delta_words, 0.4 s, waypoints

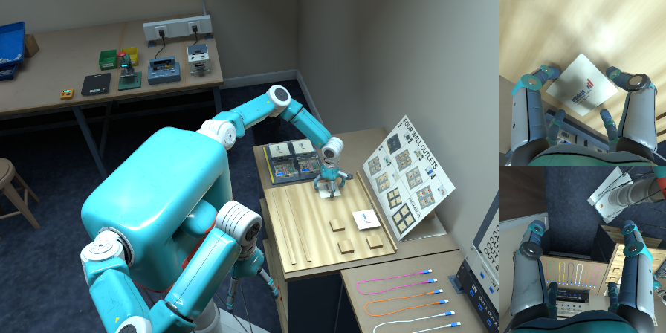R -64 856 517, 0 100 0, 47 0 88, 126, tips 0 -73 123, 72 0 123, 0 72 123, -72 0 123. L 249 1314 1231, 0 100 0, 10 0 -100, 88, tips 0 51 123, 51 0 123, 0 -51 123, -51 0 123. Base. Camera 2170, -5 69 72, 100 7 0

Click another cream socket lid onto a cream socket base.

R right 0 tipaway 0 L down 14 near 2 ccw 1 open 1t500500500i500500500m500500500r500500500 B501500500
